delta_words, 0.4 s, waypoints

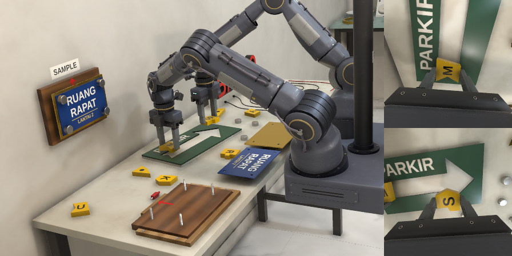R -7 596 1760, 0 100 1, 67 -1 74, 54. L -148 633 1633, 0 100 0, 78 0 -63, 54. Base. Camera 682, -4 34 94, 99 11 0

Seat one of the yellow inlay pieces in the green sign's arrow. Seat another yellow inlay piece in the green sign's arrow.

R away 1 tipaway 0 close 10 L right 1 down 3 tipaway 0 close 10 B500500500
